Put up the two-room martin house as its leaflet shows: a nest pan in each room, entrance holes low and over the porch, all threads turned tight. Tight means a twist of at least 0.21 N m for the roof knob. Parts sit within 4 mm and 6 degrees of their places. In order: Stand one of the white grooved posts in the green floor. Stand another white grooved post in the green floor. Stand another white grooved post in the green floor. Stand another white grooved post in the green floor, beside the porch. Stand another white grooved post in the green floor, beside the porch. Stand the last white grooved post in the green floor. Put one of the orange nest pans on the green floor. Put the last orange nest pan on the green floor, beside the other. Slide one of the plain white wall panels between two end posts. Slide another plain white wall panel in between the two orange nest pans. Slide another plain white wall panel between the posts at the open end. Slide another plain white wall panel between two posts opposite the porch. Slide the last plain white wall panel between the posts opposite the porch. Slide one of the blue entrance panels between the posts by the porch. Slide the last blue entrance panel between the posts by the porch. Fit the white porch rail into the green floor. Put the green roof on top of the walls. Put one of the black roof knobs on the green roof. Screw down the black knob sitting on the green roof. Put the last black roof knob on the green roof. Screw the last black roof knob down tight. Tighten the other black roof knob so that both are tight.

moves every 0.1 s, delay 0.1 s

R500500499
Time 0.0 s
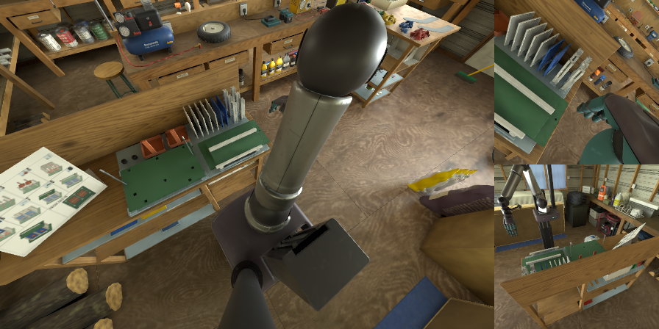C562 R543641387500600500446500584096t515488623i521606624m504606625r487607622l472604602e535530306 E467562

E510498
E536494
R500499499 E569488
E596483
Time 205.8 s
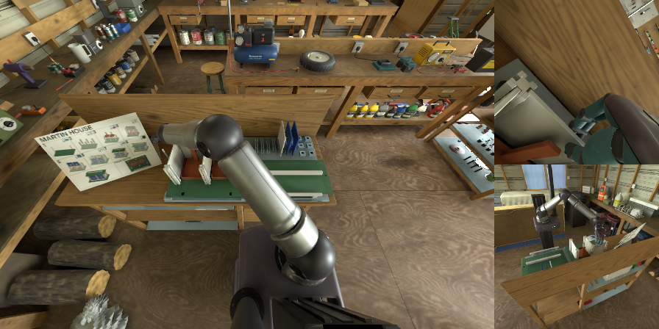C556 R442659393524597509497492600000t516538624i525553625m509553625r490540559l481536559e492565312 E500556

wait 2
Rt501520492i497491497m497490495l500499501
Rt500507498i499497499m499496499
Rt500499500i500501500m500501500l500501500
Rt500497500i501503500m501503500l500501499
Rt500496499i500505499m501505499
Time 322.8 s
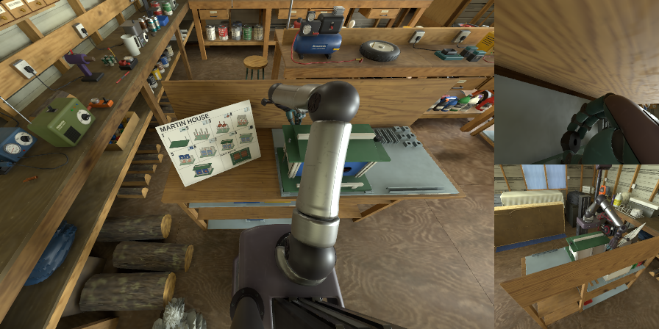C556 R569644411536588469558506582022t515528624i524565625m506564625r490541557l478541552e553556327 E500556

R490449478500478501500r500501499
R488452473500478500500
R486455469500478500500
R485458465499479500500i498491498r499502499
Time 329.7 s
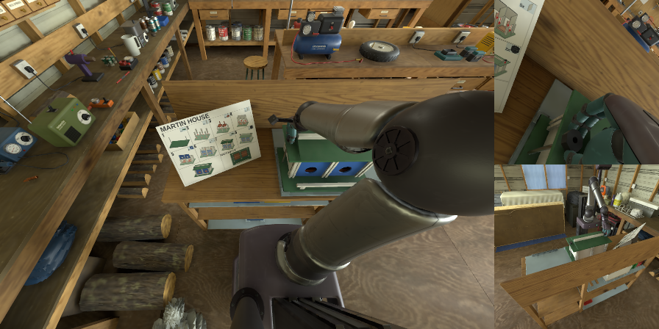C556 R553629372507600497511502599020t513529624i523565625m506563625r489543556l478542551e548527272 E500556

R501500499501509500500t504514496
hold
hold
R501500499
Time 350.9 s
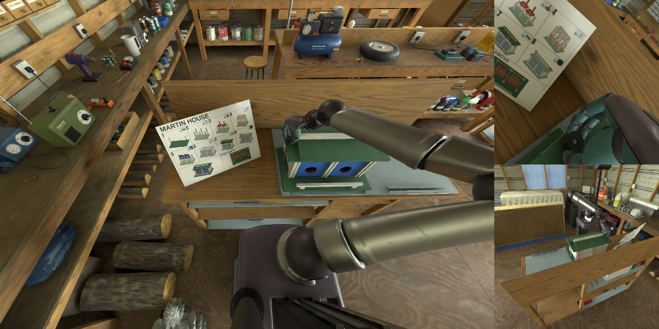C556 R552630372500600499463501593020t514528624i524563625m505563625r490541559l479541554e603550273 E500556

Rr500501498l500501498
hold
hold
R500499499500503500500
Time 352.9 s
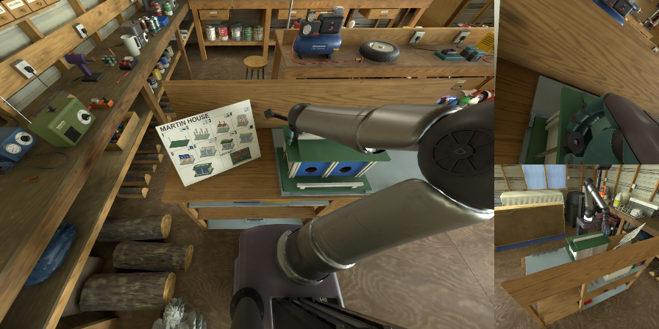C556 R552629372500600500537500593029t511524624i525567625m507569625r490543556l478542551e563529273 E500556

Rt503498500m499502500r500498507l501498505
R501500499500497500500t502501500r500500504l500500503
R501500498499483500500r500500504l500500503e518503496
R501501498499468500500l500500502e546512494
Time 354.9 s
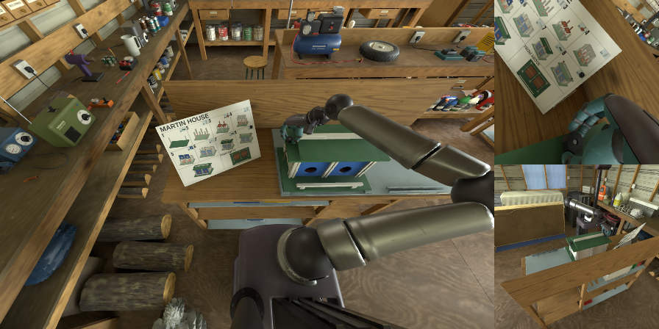C556 R552630372500600500427500569027t515525624i524567625m506567625r490540566l479539559e618570279 E500556

Rt500498500i500495500m500499499
Rt500503500i500498500m500497499
Rt501516496i499494498m500492497r500501498l500501498
Rt502524493i498490496m500488495r500500497l501500497
Rt502522493r500500497l501501497
R500499499500502500500t502522493i498489496m499488495r500500497l501501497
R500499499500516500500i498489497r500500497
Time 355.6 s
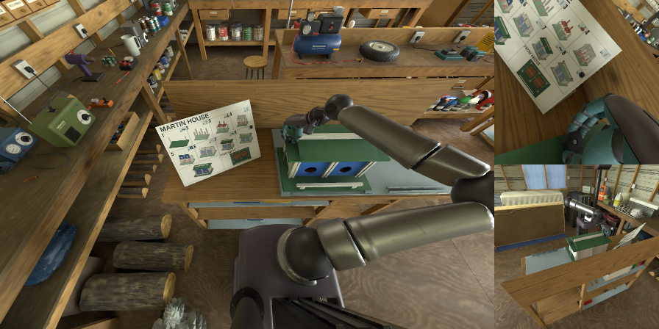C556 R552630372500600500427500569021t515528624i524564625m506564625r490540564l479539557e618570279 E500556

R500499499500533500500r500500497l500500498
R499499499500544500500t503523492i498488496m500488495r500500497l500500498
R500499499501547500500t505527490i498486495m500487494l500500498e425424481
R500498499501536500500t508530489i498485495m500485494r499501497l500501498
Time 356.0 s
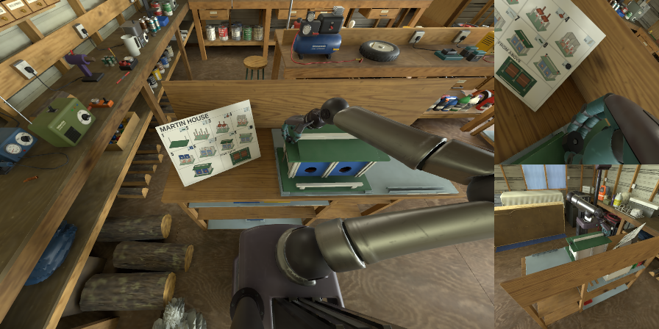C556 R552630372500600499451501587020t511528624i524563625m506563625r491540560l479540554e607555274 E500556

R500498499501521500500t510530488m499484493
Rt512530488l500501499
Rt514530488r500501499l500501499
R500499499500501500500
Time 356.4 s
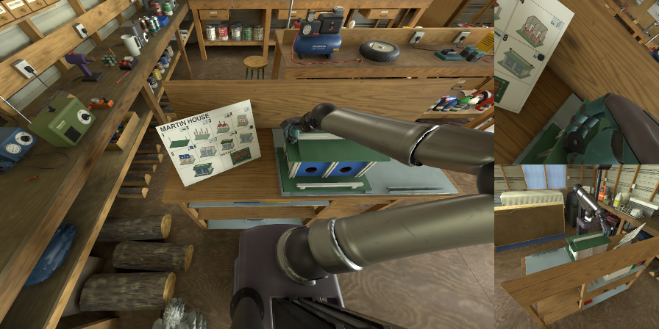C556 R552630372500600500481500598018t508529623i525562625m505563625r490541557l479541552e591541271 E500556

hold
Rt514530488r500501499
hold
R500499499500510500500
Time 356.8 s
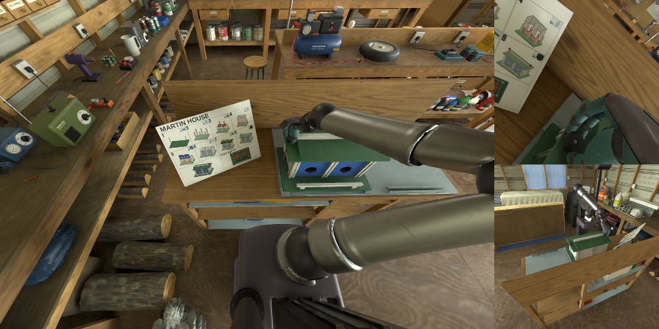C556 R552630372500600500481500598018t509529623i525562625m505563625r490542556l478542551e591541271 E500556

R499499499499523500500t515531488r500501500e446472500
R499499499500526500500
Ri496485495
hold
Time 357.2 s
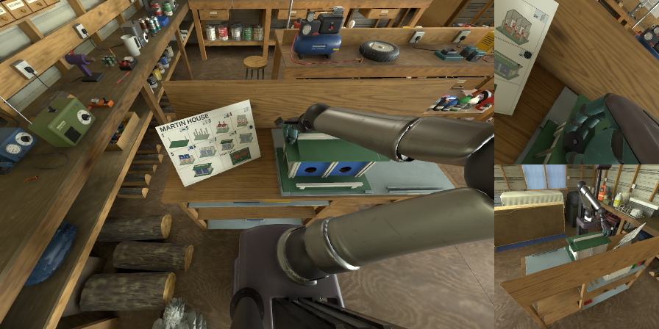C556 R552630372500600499496501600019t510529623i525562625m505563625r490543556l478542551e578534271 E500556

Rt516531487i496485494
hold
R500499499500502500500
R500499499499511500500t517531487
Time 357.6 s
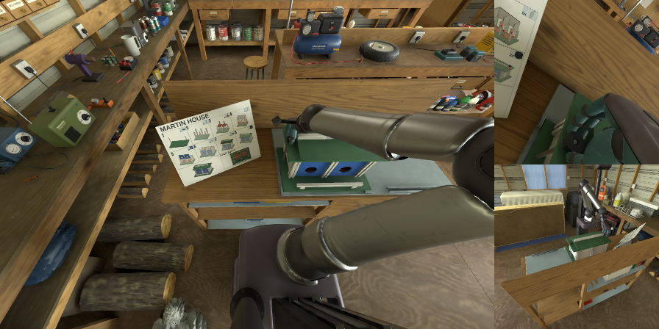C556 R552630372500600500505500600019t510529623i523562625m505563625r490543556l478542551e574532271 E500556

R500499499499524500500e460488504
R499499499500526499500
R499498498501518499500
Rt518532487
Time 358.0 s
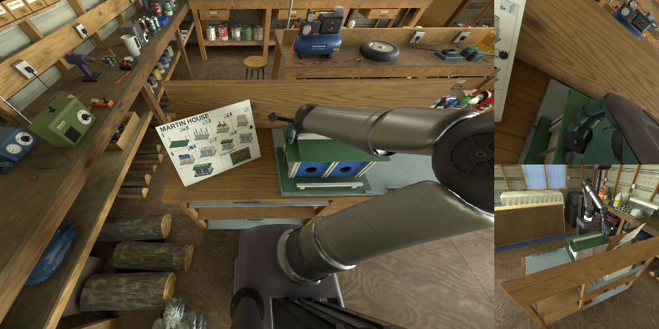C556 R552630372499600499520501598019t510529624i523562625m505563625r490543556l478542551e565530272 E500556

hold
R500499499t520532486
hold
hold
Rt514529489i498486495m500485493
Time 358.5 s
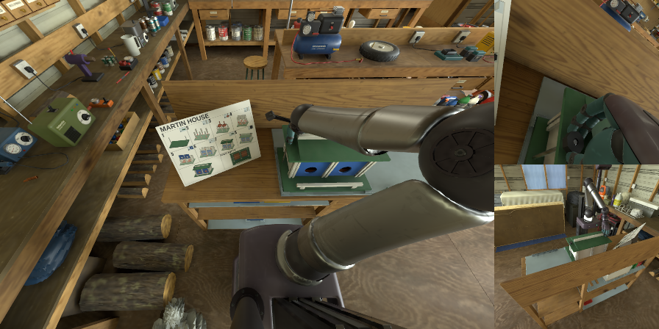C556 R552630372500600500530500596019t510529624i523562625m505563625r490543556l478542551e562529272 E500556

Rt509514497i499494498m500493497
Rt500499500i500501500m500501500
Rt501497500i499503500m500502500
Rt501496500i499504500m500504500
Rt504493500i500508500m500507500r500499502l500499501
Rt505494500m501507499r500500504l501498505
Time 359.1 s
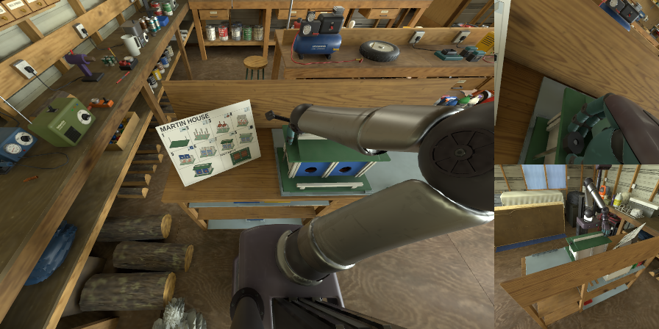C556 R552630372500600500530500595024t509526624i523565625m505566625r490543556l478542551e562529272 E500556

Rt504498501m501504500r500499504l500499503
R501499499i500501500m501501500r500497504l501498503
R501492499r500498504l500499504
R501481499t501501500r500499505
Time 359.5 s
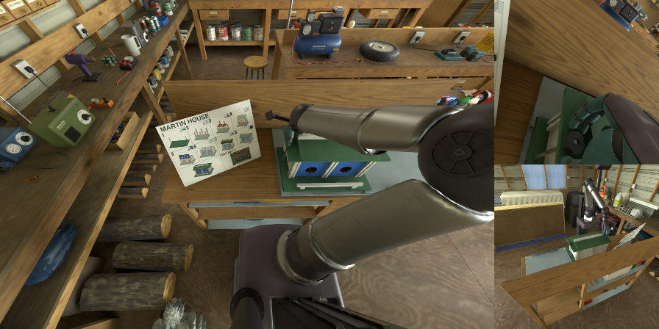C556 R552629372500600500531500595036t514521624i524572625m506572625r490541561l478540555e562529272 E500556

R505470499e492497482
R511462499499499500500l500500502
R526461500496496502500
R542463501493491504500
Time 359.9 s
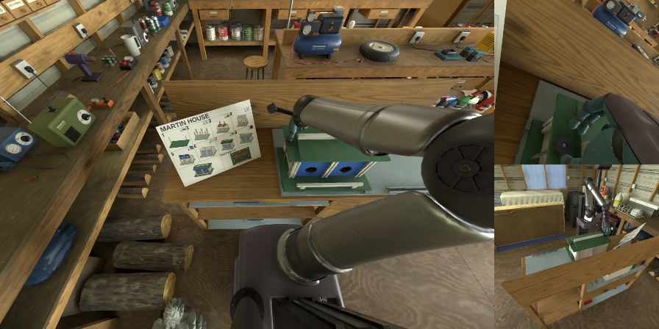C556 R553623372500600500531500595035t515522624i523572625m506572625r490540566l478539558e560528267 E500556

R556470502491488506500e571521495
R565477502490486506500e579530500
R568486501491486506500e575535504
R569494501493486505500e566537506
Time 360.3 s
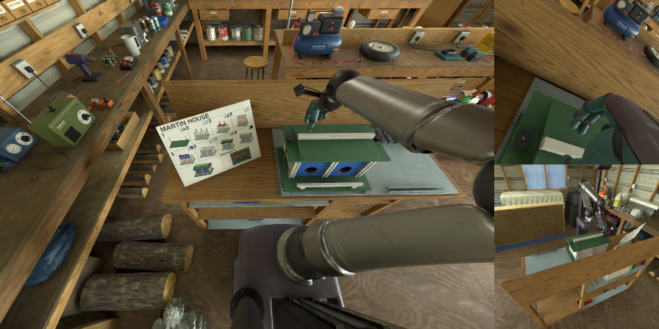C556 R569610372495599490519510598035t515522624i523572625m506572625r490540566l478539560e578534264 E500556

R568498501495486505500e558538507
R568500501497486504500e551539508
R568500501499486503500e544538507
R568501500501486502500e538537507
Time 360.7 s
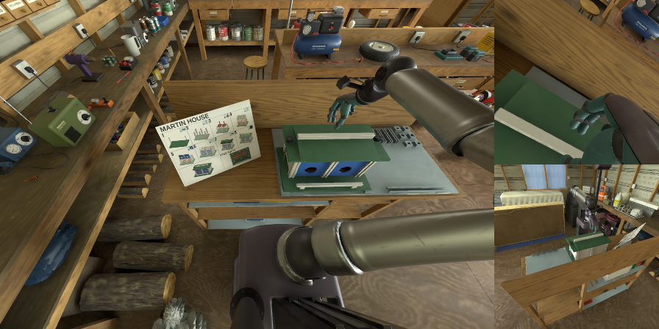C556 R590608372492598483503518598035t515522624i523572625m506572625r490540566l478539560e600547266 E500556

R568502499503486501500e534537506
R566503499505486500500e531537505
R565509499507486499500e529539504
R562517499509486498500
